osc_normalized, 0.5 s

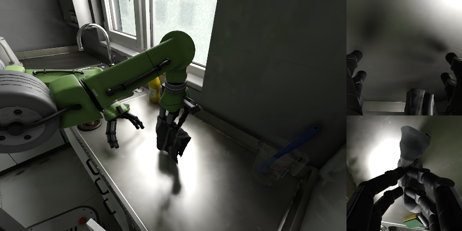R 600 -62 170, 13 16 -98, -95 -26 -17, 0, tips 18 -6 147, 18 11 147, -18 9 148, -18 -8 148. L 462 93 30, 24 -44 -87, 88 48 1, 126, tips 18 72 147, 18 -72 146, -18 -72 146, -18 72 146. Camera 380 -439 513, 40 71 -59, 89 -46 5

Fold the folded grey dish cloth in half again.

[0.278, 0.154, 0.018, -0.072, -0.046, -0.010, 1.00, 0.000, 0.000, 0.000, 0.000, 0.000, 0.000, 0.000, 0.000, 0.000, 0.000, 0.000, 0.000, 0.002, 0.002, -0.001, 0.000, 0.000, 0.000, -1.00, 0.000, 0.000, 0.000, 0.000, 0.000, 0.000, 0.000, 0.000, 0.000, 0.000, 0.000, 0.000]
